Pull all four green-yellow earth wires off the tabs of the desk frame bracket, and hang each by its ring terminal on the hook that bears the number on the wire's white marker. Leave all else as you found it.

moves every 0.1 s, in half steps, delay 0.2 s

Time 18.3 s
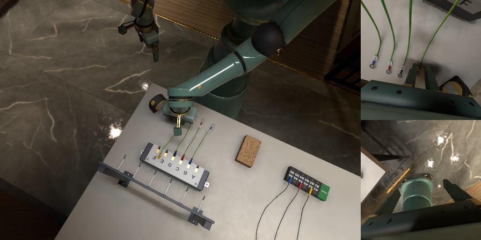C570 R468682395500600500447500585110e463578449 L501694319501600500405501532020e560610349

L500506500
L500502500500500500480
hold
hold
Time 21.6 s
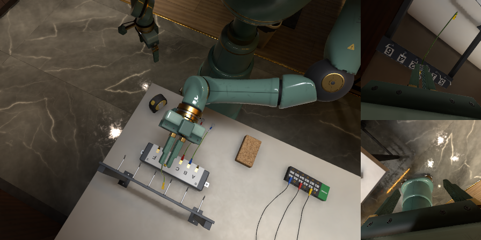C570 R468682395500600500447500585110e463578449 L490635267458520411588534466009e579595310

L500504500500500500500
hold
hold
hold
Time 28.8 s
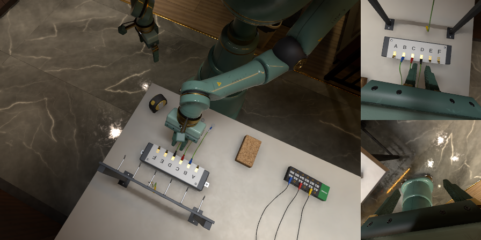C570 R468682395500600500447500585110e463578449 L499669288482591462412502547020e574614342

L502502499501496502500
L500500500
hold
L500500500
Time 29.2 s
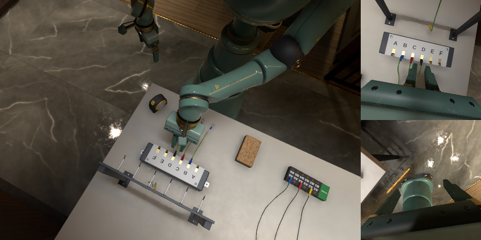C570 R468682395500600500447500585110e463578449 L499671288482591462410500543020e573614343

hold
hold
L499510496
L495522491
L494524489
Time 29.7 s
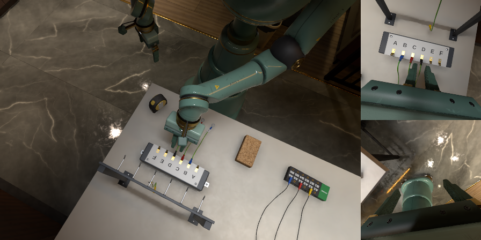C570 R468682395500600500447500585110e463578449 L499673287482591462410500543020e573614342

L495522493
L498516494
L499508496
L499504498
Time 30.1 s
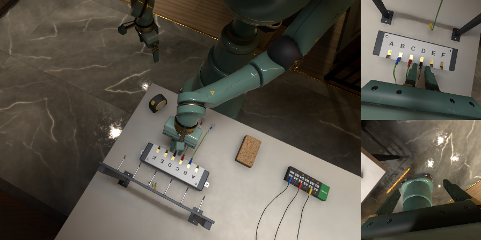C570 R468682395500600500447500585110e463578449 L498677285482591462410500543020e570612340

L500504500
hold
hold
L500498500500500500480
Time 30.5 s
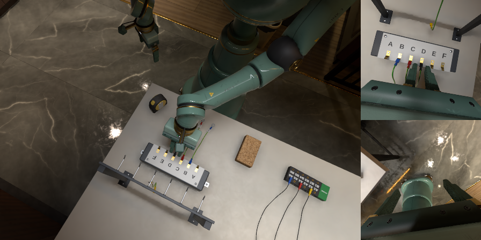C570 R468682395500600500447500585110e463578449 L498678285482591462410500543020e570612340

hold
hold
hold
L501498502
L502494506
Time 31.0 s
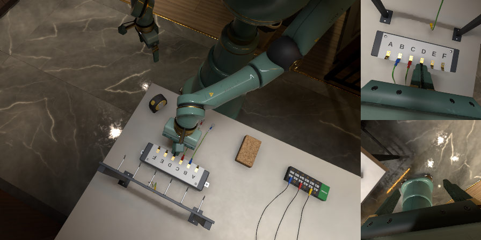C570 R468682395500600500447500585110e463578449 L498678285482591462410500543004e570612340

L503490509
L505486513
L508482516
L510478520
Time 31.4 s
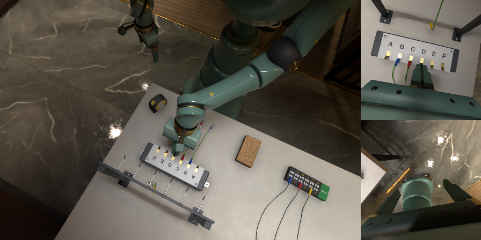C570 R468682395500600500447500585110e463578449 L498678285482591462410500543004e571612340

L508476521
hold
hold
hold
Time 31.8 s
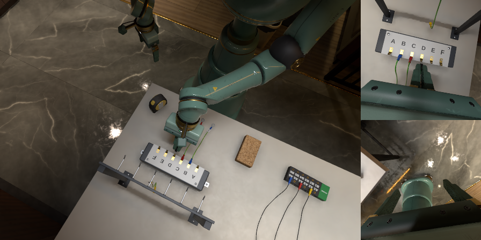C570 R468682396500600499447500585110e463578449 L499674289482591462410500543004e573614343

hold
L490498491
L480498480
L471500473
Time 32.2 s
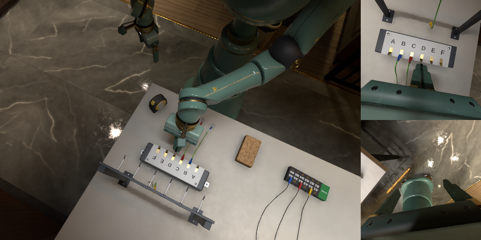C570 R468682395500600500447500585110e463578449 L498675287482591462410500543004e571613342

L467506469
L477512479
L490514491
L499512496499500503500
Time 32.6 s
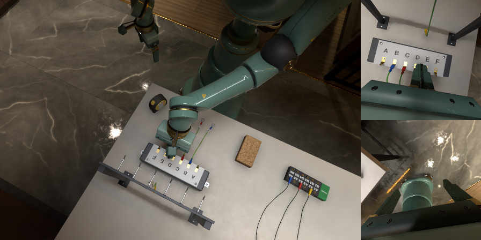C570 R468682395500600500447500585110e463578449 L492677281482591462410500543004e563607337

L502508499499500503516
L502504499500500500500
hold
hold
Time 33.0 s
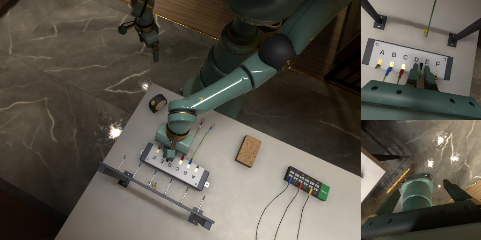C570 R468682395500600500447500585110e463578449 L492679280482591462410500543020e562607336

L501496504
L505486513
L512476526504500499500e526518514
L527476550512500493500e530524523
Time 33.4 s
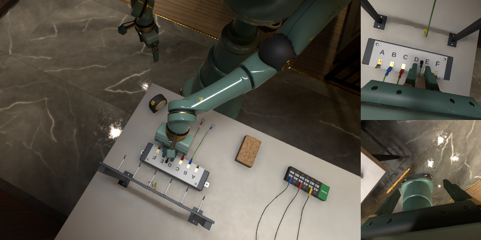C570 R468682395500600500447500585110e463578449 L492676283482591462410500543020e563608337

L542484574523500487500
L554506593532500484500
L557528603538500482500
L552544594536502482500
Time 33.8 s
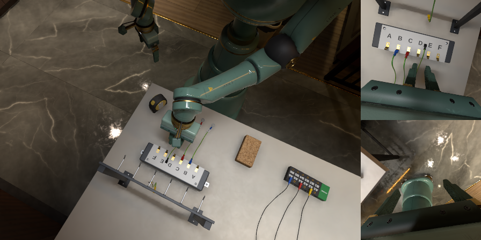C570 R468682395500600500447500585110e463578449 L500675297489597477410500543020e570613345

L540552575530502484500
L527548545519500489500
L514540527511500494500
L507526512
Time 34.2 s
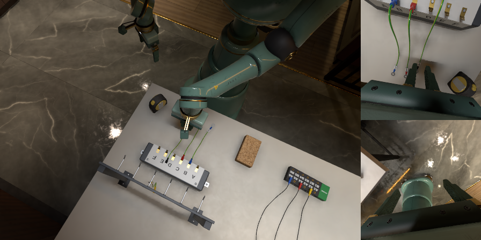C570 R468682395500600500447500585110e463578449 L509686313500600499410500544020e570615351

L504514505
L503506501
L501502502
hold
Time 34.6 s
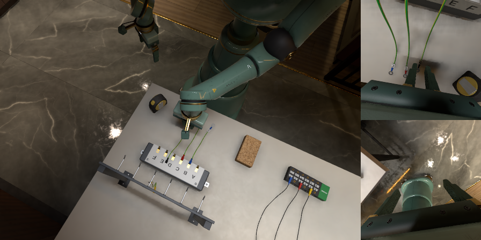C570 R468682395500600500447500585110e463578449 L510689314500600500410500544020e570615350

hold
L500500500
hold
L502502499500502500500
L502512499500508500500
L501524497500514500500
L501528497500512500500
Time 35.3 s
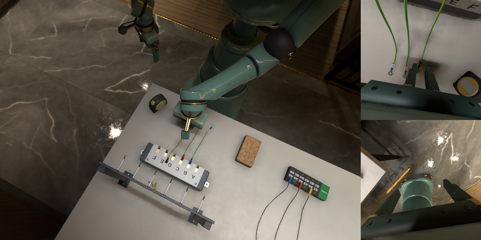C570 R468682395500600500447500585110e463578449 L510691314500600500412500547020e570615350

L502524499501508502500
L502514499
L502508499500500500500
L500504500
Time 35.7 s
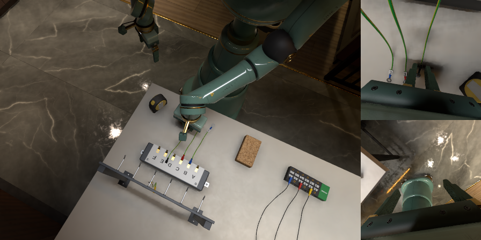C570 R468682395500600500447500585110e463578449 L510696314500600500415500552020e569614347

L498502501500500500480
hold
hold
hold
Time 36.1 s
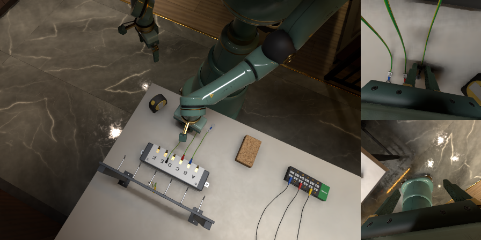C570 R468682395500600500447500585110e463578449 L510697314500600500415500552009e568613347

L502498499
L499484498496506501500
L496466495491514503500
L492448490483528506500
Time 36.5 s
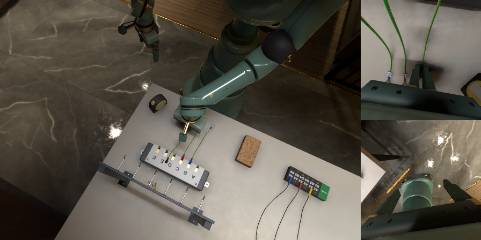C570 R468682395500600500447500585110e463578449 L510696314500600500415500553009e569614347

L490436485477540506500e539512501
L486432480469554503500
L480432475462564501500
L477432472457568499500
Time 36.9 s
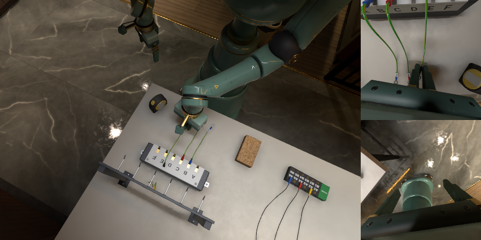C570 R468682395500600500447500585110e463578449 L508684311494599486430506572009e577616348

L476432470453570494500
L474432469452568490500
L471432468450566486500
L470434466448562481500
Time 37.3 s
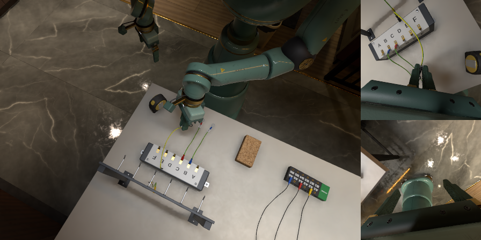C570 R468682395500600500447500585110e463578449 L502667305481588457481540590009e584616341

L470436464444558476500
L470436464443556472500
L470438464444550470500e489470447
L466438461441546467500
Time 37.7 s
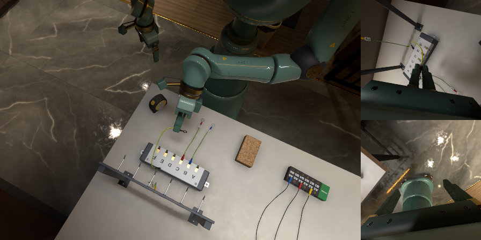C570 R468682395500600500447500585110e463578449 L495653297470570435528572564009e584611331

L466442459439542463500
L466444459439538461500
L464446460438532459500
L461452457441528456500
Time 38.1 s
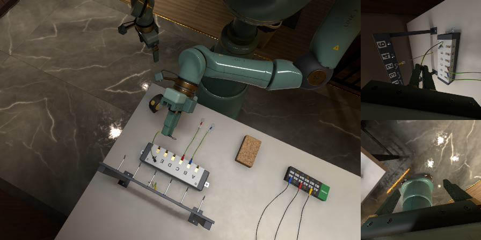C570 R468682395500600500447500585110e463578449 L489641290463548420560578519009e579604321

L460462455447524454500
L462484456459518458500
L466504461470512466500
L477518472483508477500
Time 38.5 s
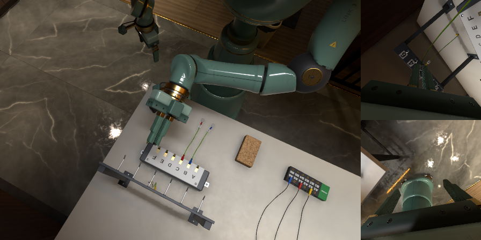C570 R468682395500600500447500585110e463578449 L479633279459524412584547473009e570598316

L486524486494504489500
L495520493499502496500
L497512497501502497500
hold
